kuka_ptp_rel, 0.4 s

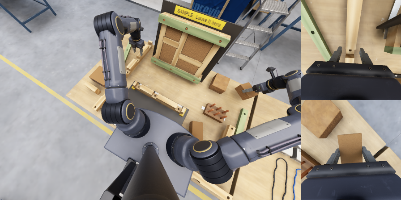R joints 31 59 15 46 -19 64 -65, 634 -437 107, 17 17 -97, 70 -71 0, 69. L joints 21 53 -4 60 -17 60 -19, 579 432 97, 0 0 -100, -7 -100 0, 57. Torso joints 586. Base. Head 28 69. Camera 24 26 754, 32 17 -93, 46 -89 0

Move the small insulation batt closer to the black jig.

R: PTP_REL {A1 -3.88, A2 -12.91, A3 -1.90, A4 17.68, A5 0.63, A6 -5.64, A7 13.01}
R: GRIP(59.3)
